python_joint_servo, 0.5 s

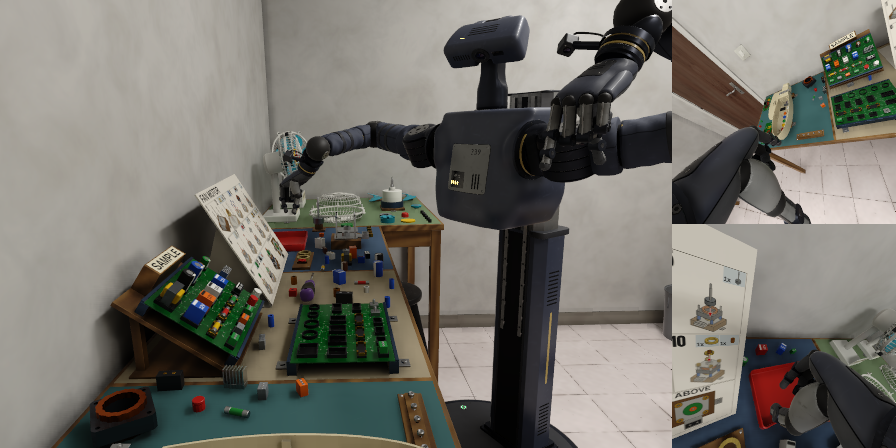R joints 63 102 -67 128 55 -86 104, 376 -516 142, 9 3 -100, 32 -95 0, 12, tips 15 28 124, 15 67 125, 7 44 74, -10 40 66, -22 39 60. L joints 70 114 -30 128 109 -82 24, 314 406 344, 0 0 -100, -100 0 0, 72, tips 15 12 123, 15 -106 124, 6 -44 75, -10 -40 66, -22 -39 60. Torso joints 635. Base. Camera 906 815 401, -45 -87 -21, -88 47 -3
right.servo_j([1.103, 1.783, -1.168, 2.239, 0.959, -1.500, 1.812])
right.gripper.move(0.012)
right.move_thumb(0.015, 0.028, 0.124)
right.move_index(0.015, 0.067, 0.125)
right.move_middle(0.007, 0.044, 0.074)
right.move_ring(-0.010, 0.040, 0.066)
right.move_little(-0.022, 0.039, 0.060)
left.servo_j([1.224, 1.992, -0.521, 2.240, 1.907, -1.430, 0.424])
left.gripper.move(0.072)
left.move_thumb(0.015, 0.012, 0.123)
left.move_index(0.015, -0.106, 0.124)
left.move_middle(0.006, -0.044, 0.075)
left.move_ring(-0.010, -0.040, 0.066)
left.move_little(-0.022, -0.039, 0.060)
torso.move(0.635)
base.move(0.000, 0.000, 0.000)

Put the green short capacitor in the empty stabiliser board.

right.servo_j([1.040, 1.735, -1.316, 1.960, 0.785, -0.980, 1.963])
right.gripper.move(0.013)
right.move_thumb(0.014, 0.027, 0.125)
right.move_index(0.015, 0.067, 0.126)
right.move_middle(0.006, 0.044, 0.075)
right.move_ring(-0.010, 0.040, 0.067)
right.move_little(-0.021, 0.039, 0.060)
left.move_index(0.016, -0.106, 0.124)
left.move_middle(0.006, -0.043, 0.075)
left.move_ring(-0.010, -0.040, 0.067)
left.move_little(-0.021, -0.039, 0.060)
